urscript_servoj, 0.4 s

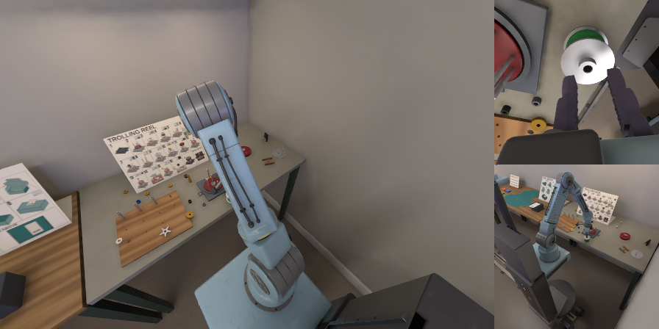R joints -4 33 -23 129 26 27 7, 441 -93 876, 0 0 -100, -86 -51 0, 29. Torso joints 521. Base. Camera 5 135 1512, 57 -44 -70, -61 -79 0
servoj([-0.0777, 0.5829, -0.3992, 2.2433, 0.4541, 0.4719, 0.1201])
rq_move(151)
set_torso([0.521])
set_base([0.000, 0.000, 0.0000])

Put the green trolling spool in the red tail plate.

servoj([-0.0401, 0.6191, -0.3529, 2.2481, 0.5026, 0.4173, 0.1022])
